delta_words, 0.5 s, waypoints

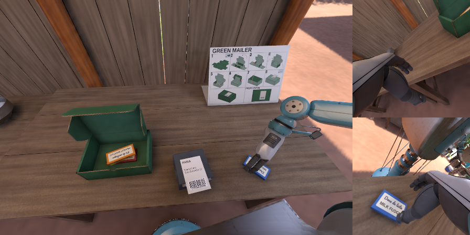R 298 491 207, 1 100 -2, -75 -1 -66, 79, tips 15 0 125, 21 94 125, 4 94 125. L -497 454 -32, -5 99 13, 39 14 -91, 73, tips 15 -3 125, 21 -91 125, 4 -91 125. Base. Head -15 49. Camera 1334, 0 76 65, 100 0 0

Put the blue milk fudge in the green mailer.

R right 22 down 10 tipaway 1 ccw 4 tipleft 1 close 1t500500500i500500500m500500500 L right 0 open 1t500500500i500500500m500500500 B500500500 E501500
